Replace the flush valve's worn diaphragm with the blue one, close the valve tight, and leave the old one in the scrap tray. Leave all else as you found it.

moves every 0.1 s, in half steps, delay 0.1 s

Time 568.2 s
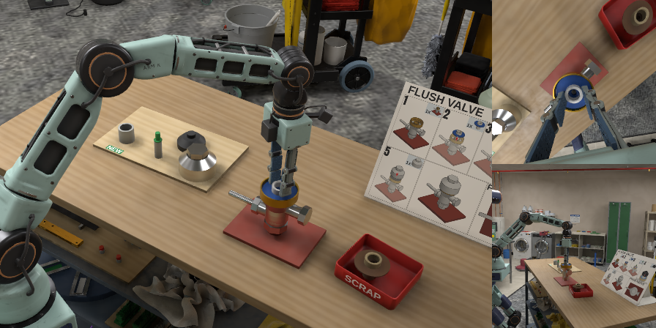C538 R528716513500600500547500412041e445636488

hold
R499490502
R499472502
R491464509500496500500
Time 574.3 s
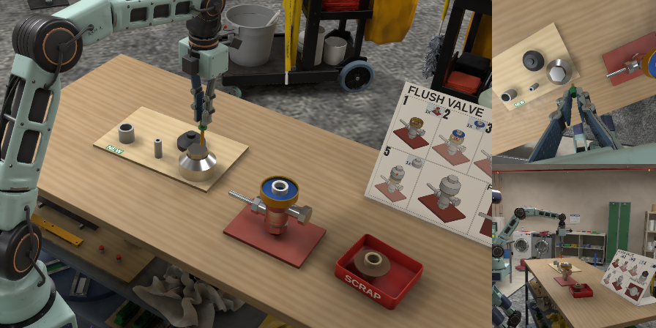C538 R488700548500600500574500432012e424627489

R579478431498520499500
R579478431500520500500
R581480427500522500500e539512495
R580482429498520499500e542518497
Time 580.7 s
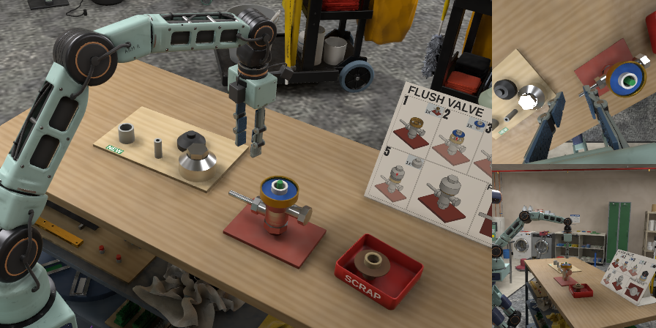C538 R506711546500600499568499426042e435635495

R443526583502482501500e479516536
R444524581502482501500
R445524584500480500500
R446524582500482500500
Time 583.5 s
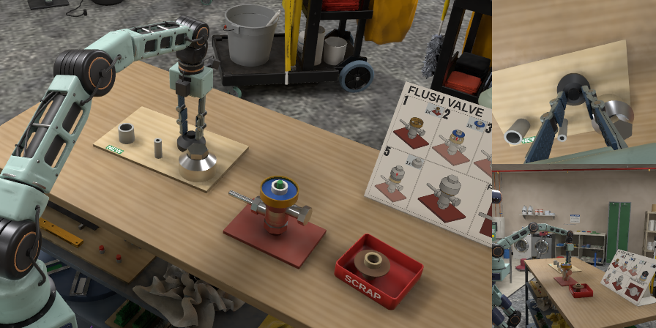C538 R474739592500600500589500455023e428658519

hold
hold
hold
hold
R500484500
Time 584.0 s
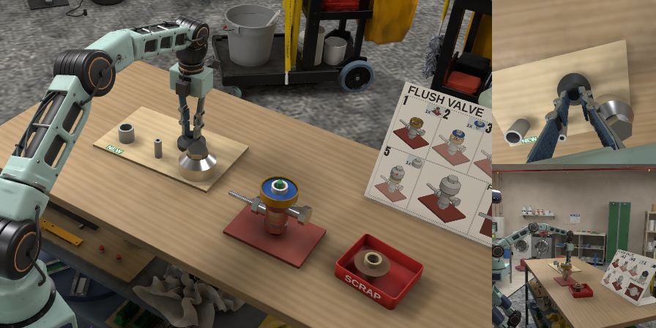C538 R475740592500600500589500455022e428658519

R500464500
R502442496
R505426494500504500500
R513414484500510500500
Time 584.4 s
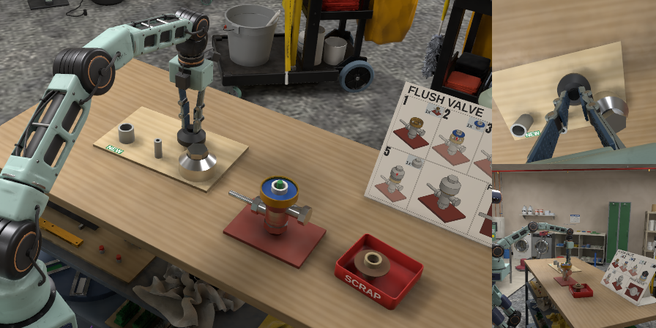C538 R475730592500600500589500454022e428655517

R519410472500514500500
R528412456500516500500e506470476
R537422443500516500500e505466473
R547442432499516502500
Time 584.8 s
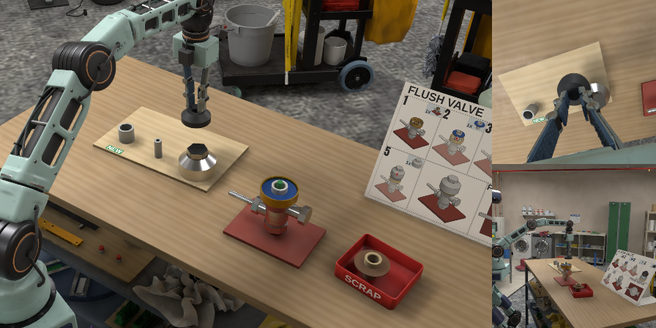C538 R481709582500600501583500444022e429648512

R553456424499518502500
R557470417498518499500
R555478416498516499500
R558482415498516499500
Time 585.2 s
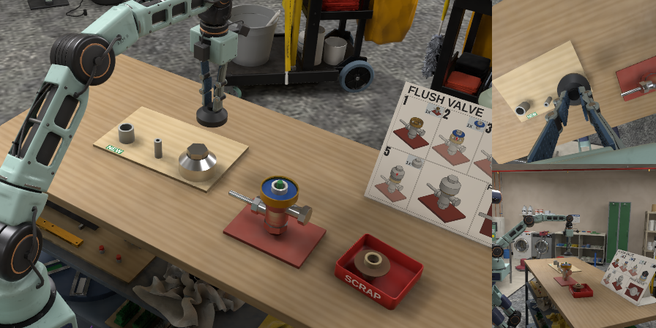C538 R492702567500600500576500435022e432640503

R558482415500516500500
R556482414500518500500
R557482413498518499500
R558482415498516499500
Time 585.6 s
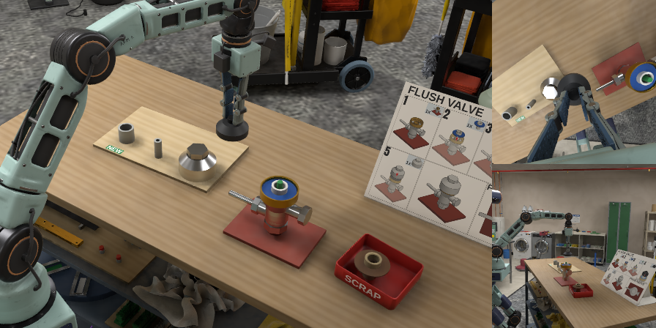C538 R506698545500600500565500424022e435635494

R558484415500516500500
R558484415500516500500
R557488417498516499500
R555496421498516499500e524504483
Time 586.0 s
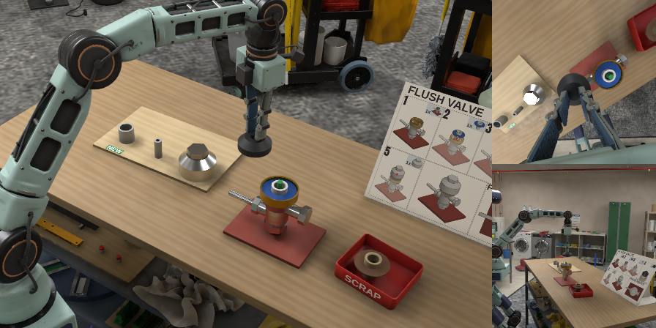C538 R519694527500600500555500417022e441633488

R549506429500514500500e523504487
R536518444500512500500
R526528459498508499500
R515536476498504499500
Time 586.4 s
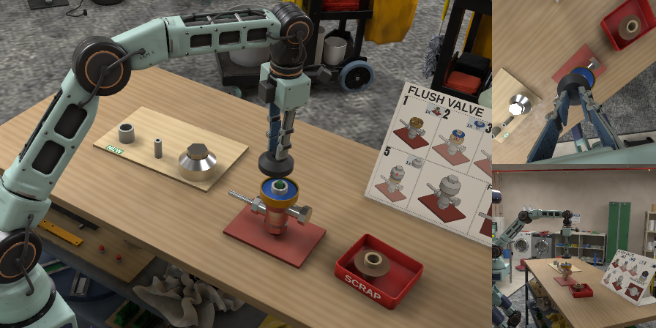C538 R527697515500600500548500412022e445634485

R506538492
R501532498
R500524500
R500512500
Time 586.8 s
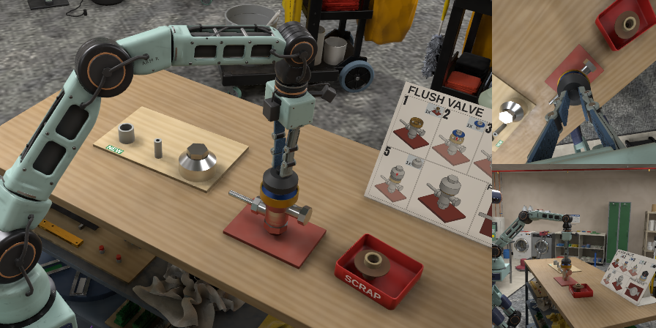C538 R528705513500600500547500412022e445634486

hold
hold
R499500502
R499504502
R500508500
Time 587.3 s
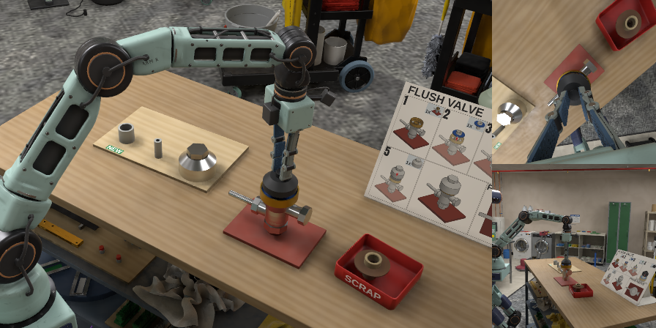C538 R528706513500600500547500412022e445634486

R500510500
R500510500
R500510500
R500510500
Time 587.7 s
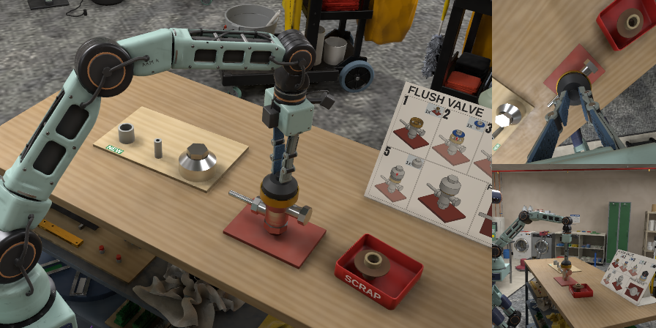C538 R528708513500600500547500412022e445635486

hold
hold
R500504500500502500514
hold
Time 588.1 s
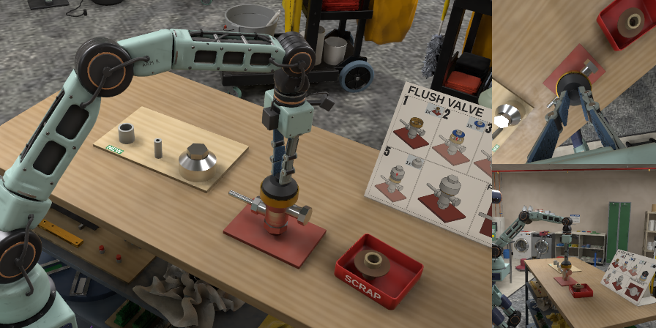C538 R528709513500600500547500412025e445635486

R500502500500500500500
hold
R499488502500498500500
R499470502500494500500
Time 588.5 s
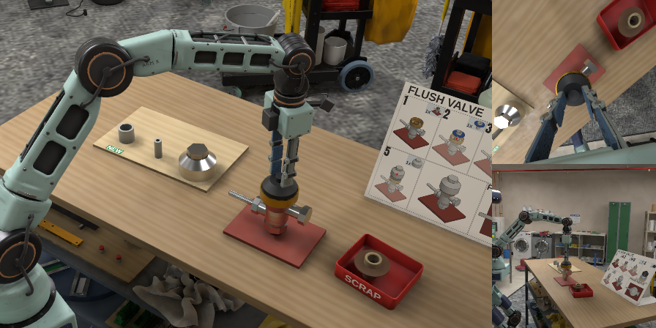C538 R528709513500600500547500412036e445635486

R492460507500486500500
R481464519500478500500
R471478534500470500532
R462490543500466500500
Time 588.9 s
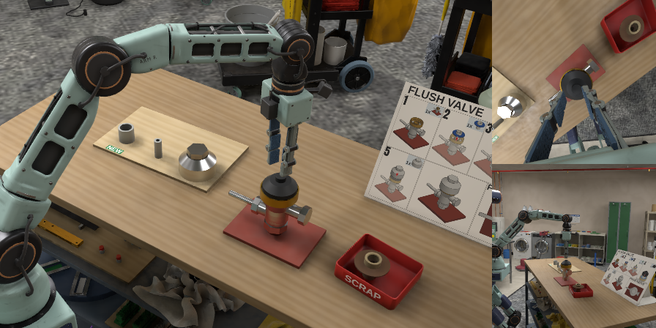C538 R525701516500600500558500418036e443633485

R458502546500464500500
R458508546500464500500
R457514547499464502500
R458518546499464502500
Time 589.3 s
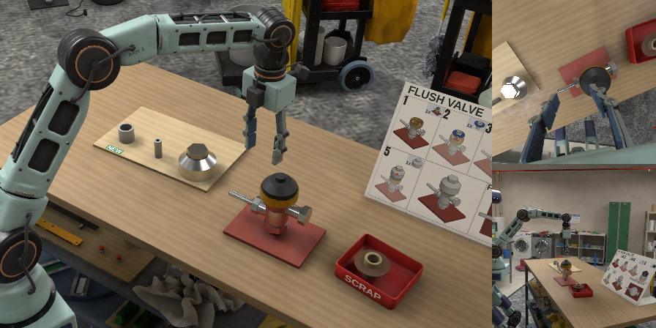C538 R516702526501600500578499437068e437631486

R460518547502464501500
R459516544502464501500
R459518544500464500500e481500515
R458520546500464500500
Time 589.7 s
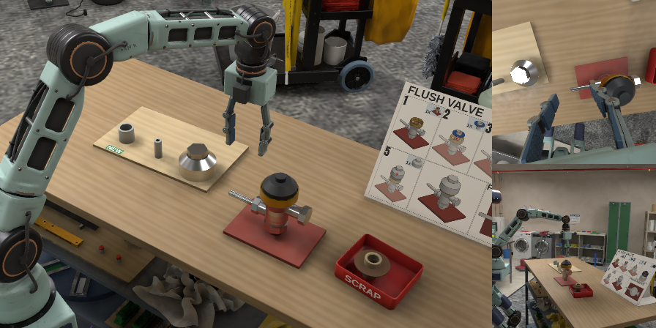C538 R506706537500600500594500465068e433630489

R460520547500466500500
R459518544500466500500
R459520544500464500500
R458520546502464501500
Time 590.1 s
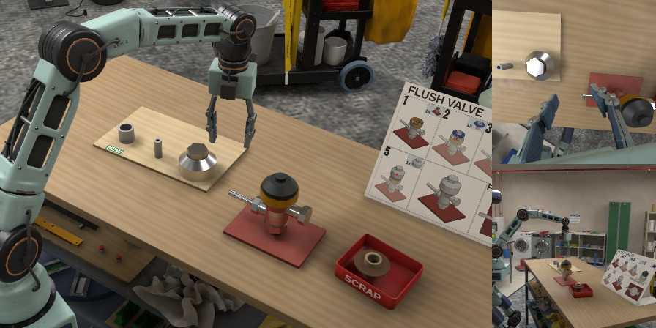C538 R498710546500600500599500488068e430630491

R461520545502464501500
R462522543500464500500
R460524542500464500500
R462526543500466500500
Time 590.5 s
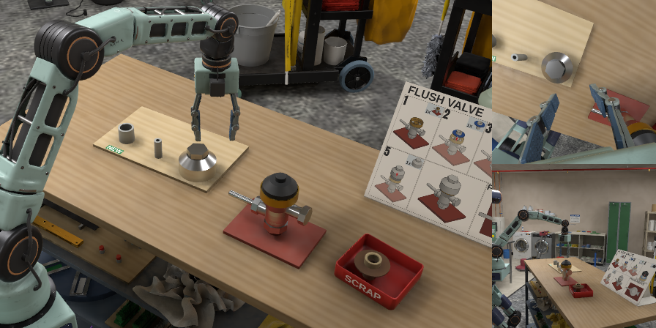C538 R489715556500600500599500517068e429632494

R463530540500468500500
R468532535502468501500
R477530526502474501500
R485528515500484500500
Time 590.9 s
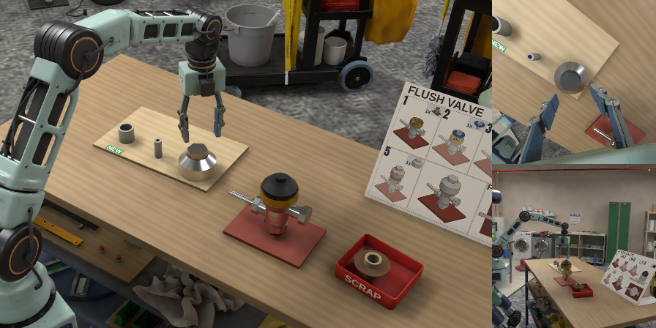C538 R481722565500600500591500542068e428634497

R492522507
R496508503500498500500
hold
hold
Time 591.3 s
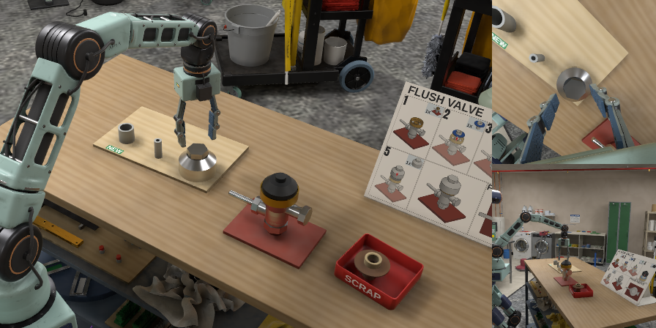C538 R480725566500600500589500545068e428635498

hold
R502516501
R502532501500498500500
R503534499
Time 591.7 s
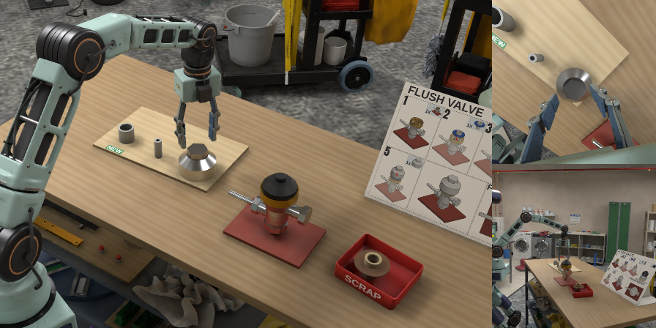C538 R480728566500600500589500546068e429635499

R503528499
R500520500
R499514502
R500506500
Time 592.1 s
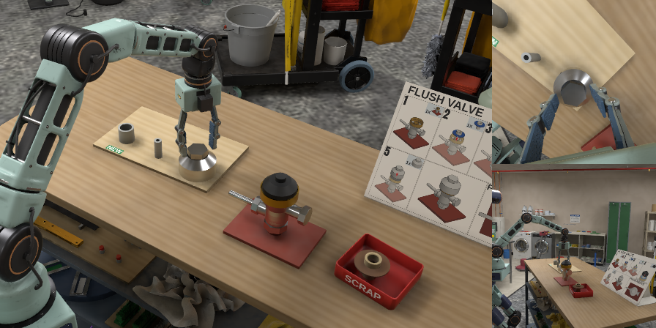C538 R480733566500600500589500546068e430637500

hold
hold
R500500500500500500466
hold
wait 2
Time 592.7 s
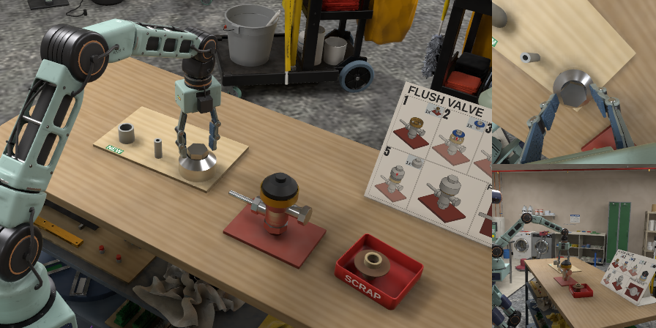C538 R480734566500600500589500546068e430637500

hold
hold
hold
hold
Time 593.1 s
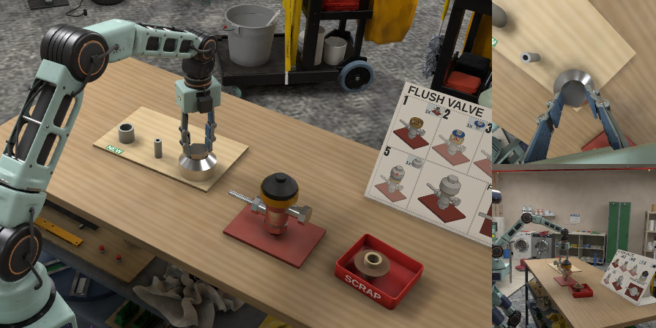C538 R480734566500600500589500546046e430637500

hold
hold
R500482500
R504462497502498501500
